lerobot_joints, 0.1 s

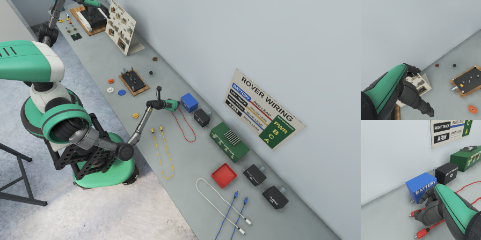R joints 34 31 -34 94 2 -57 107, 656 -194 855, 56 44 -70, 63 -78 0, 13, tips 15 27 125, 15 66 125, 7 43 75, -10 40 66, -21 39 60. L joints 96 67 -41 99 78 -105 25, 476 359 1234, 0 0 -100, -100 0 0, 96, tips 15 12 123, 21 -106 124, 4 -106 125, -13 -107 122, -28 -104 102. Torso joints 247. Base. Camera 195 -823 1911, 32 39 -86, 80 -60 3
{"right_j1.pos": 33.9, "right_j2.pos": 31.3, "right_j3.pos": -33.8, "right_j4.pos": 93.9, "right_j5.pos": 1.8, "right_j6.pos": -57.2, "right_j7.pos": 106.7, "right_grip.pos": 13, "right_thumb_x.pos": 15.2, "right_thumb_y.pos": 26.8, "right_thumb_z.pos": 124.6, "right_index_x.pos": 15.1, "right_index_y.pos": 66.1, "right_index_z.pos": 125.0, "right_middle_x.pos": 6.6, "right_middle_y.pos": 43.4, "right_middle_z.pos": 74.6, "right_ring_x.pos": -9.6, "right_ring_y.pos": 40.5, "right_ring_z.pos": 66.1, "right_little_x.pos": -21.3, "right_little_y.pos": 39.1, "right_little_z.pos": 59.6, "left_j1.pos": 95.5, "left_j2.pos": 66.7, "left_j3.pos": -40.7, "left_j4.pos": 99.5, "left_j5.pos": 77.8, "left_j6.pos": -105.0, "left_j7.pos": 25.0, "left_grip.pos": 100, "left_thumb_x.pos": 15.1, "left_thumb_y.pos": 12.0, "left_thumb_z.pos": 123.1, "left_index_x.pos": 21.1, "left_index_y.pos": -105.7, "left_index_z.pos": 124.2, "left_middle_x.pos": 4.0, "left_middle_y.pos": -106.2, "left_middle_z.pos": 125.3, "left_ring_x.pos": -12.5, "left_ring_y.pos": -106.9, "left_ring_z.pos": 121.5, "left_little_x.pos": -28.1, "left_little_y.pos": -104.4, "left_little_z.pos": 102.2, "t1.pos": 247.3, "forward.pos": 0.0, "left.pos": 0.0, "turn_left.pos": 0.0}

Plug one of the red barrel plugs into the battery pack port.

{"right_j1.pos": 35.3, "right_j2.pos": 27.1, "right_j3.pos": -35.0, "right_j4.pos": 87.4, "right_j5.pos": -1.7, "right_j6.pos": -54.4, "right_j7.pos": 107.9, "right_grip.pos": 14, "right_thumb_x.pos": 14.5, "right_thumb_y.pos": 26.6, "right_thumb_z.pos": 124.1, "right_index_x.pos": 14.8, "right_index_y.pos": 66.5, "right_index_z.pos": 125.0, "right_middle_x.pos": 6.5, "right_middle_y.pos": 43.4, "right_middle_z.pos": 74.6, "right_ring_x.pos": -9.6, "right_ring_y.pos": 40.6, "right_ring_z.pos": 66.6, "right_little_x.pos": -21.0, "right_little_y.pos": 39.3, "right_little_z.pos": 60.0, "left_j1.pos": 95.6, "left_j2.pos": 66.7, "left_j3.pos": -40.7, "left_j4.pos": 99.5, "left_j5.pos": 77.8, "left_j6.pos": -105.0, "left_j7.pos": 25.0, "left_grip.pos": 100, "left_thumb_x.pos": 15.1, "left_thumb_y.pos": 12.0, "left_thumb_z.pos": 123.1, "left_index_x.pos": 21.1, "left_index_y.pos": -105.7, "left_index_z.pos": 124.2, "left_middle_x.pos": 4.0, "left_middle_y.pos": -106.2, "left_middle_z.pos": 125.3, "left_ring_x.pos": -12.5, "left_ring_y.pos": -106.9, "left_ring_z.pos": 121.5, "left_little_x.pos": -28.1, "left_little_y.pos": -104.4, "left_little_z.pos": 102.2, "t1.pos": 247.3, "forward.pos": 0.0, "left.pos": 0.0, "turn_left.pos": 0.0}
